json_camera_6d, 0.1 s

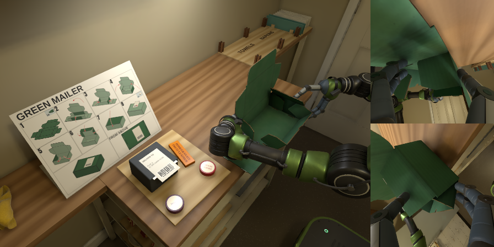R 480 -72 1013, -77 55 32, 64 66 40, 90, tips 0 -54 145, 12 52 147, -12 54 146. L 241 33 965, 68 17 71, -31 -81 49, 98, tips 0 59 145, 12 -56 147, -12 -57 147. Base. Camera 720, 1 -73 -68
{"right": {"position": [0.480, -0.072, 1.013], "rotation": [-0.013, -0.514, 0.858, 0.638, 0.656, 0.403], "gripper": 0.090, "thumb": [0.000, -0.054, 0.145], "index": [0.012, 0.052, 0.147], "middle": [-0.012, 0.054, 0.146]}, "left": {"position": [0.241, 0.033, 0.965], "rotation": [-0.660, 0.557, 0.504, -0.313, -0.814, 0.489], "gripper": 0.098, "thumb": [0.000, 0.059, 0.145], "index": [0.012, -0.056, 0.147], "middle": [-0.012, -0.057, 0.147]}, "base": [0.000, 0.000, 0.000]}

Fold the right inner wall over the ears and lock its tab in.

{"right": {"position": [0.456, -0.076, 1.023], "rotation": [-0.040, -0.548, 0.836, 0.708, 0.575, 0.410], "gripper": 0.090, "thumb": [0.000, -0.054, 0.145], "index": [0.012, 0.052, 0.146], "middle": [-0.012, 0.052, 0.146]}, "left": {"position": [0.241, 0.040, 0.971], "rotation": [-0.681, 0.516, 0.520, -0.293, -0.842, 0.452], "gripper": 0.095, "thumb": [0.000, 0.056, 0.146], "index": [0.012, -0.055, 0.148], "middle": [-0.012, -0.058, 0.146]}, "base": [0.000, 0.000, 0.000]}
